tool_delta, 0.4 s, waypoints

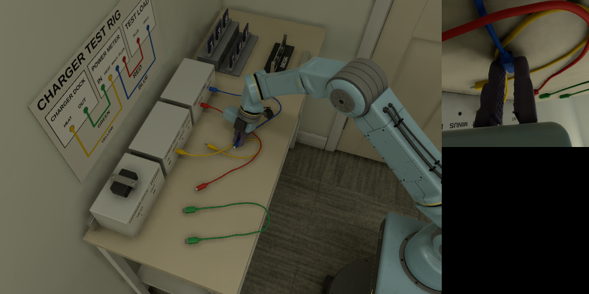R 28 948 676, -26 91 -31, 76 -1 -65, 11. Camera 967, -3 82 57, 100 3 0

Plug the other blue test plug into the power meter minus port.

R491497475504500508489
